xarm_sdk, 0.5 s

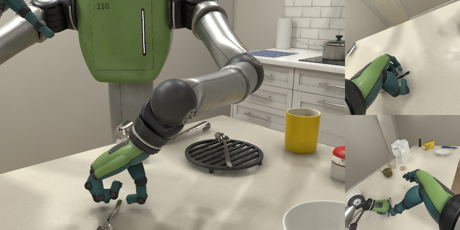R 587 -82 304, 36 66 -66, 90 -43 5, 96, tips 15 -12 123, 21 106 124, 4 106 125, -13 107 122, -28 104 102. L 634 77 5, 0 0 -100, 5 100 0, 16, tips 17 -25 106, 18 -68 108, 6 -43 75, -10 -40 67, -22 -39 59. Camera 1236 216 349, -96 -6 -28, -6 100 -1
right.set_servo_cartesian([587.0, -82.3, 304.2, 175.6, -48.9, 67.6])
right.set_gripper_position(850)
right.move_thumb(14.9, -12.0, 123.1)
right.move_index(21.1, 105.6, 124.2)
right.move_middle(3.9, 106.3, 125.3)
right.move_ring(-12.6, 106.7, 121.6)
right.move_little(-28.2, 104.3, 102.2)
left.set_servo_cartesian([633.6, 77.4, 4.8, -180.0, 0.2, 177.2])
left.set_gripper_position(141)
left.move_thumb(17.2, -24.6, 106.2)
left.move_index(17.5, -68.0, 107.7)
left.move_middle(6.1, -43.2, 74.6)
left.move_ring(-10.1, -40.2, 66.6)
left.move_little(-21.7, -39.0, 59.1)

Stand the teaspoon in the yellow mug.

right.set_servo_cartesian([587.1, -82.4, 304.1, 175.6, -48.9, 67.5])
left.set_servo_cartesian([633.2, 77.3, -8.7, -180.0, 0.2, 176.9])
left.set_gripper_position(134)
left.move_thumb(17.0, -25.5, 105.7)
left.move_index(16.6, -67.2, 107.6)
left.move_middle(6.1, -43.1, 73.7)
left.move_ring(-10.1, -40.3, 66.1)
left.move_little(-21.1, -39.0, 59.9)
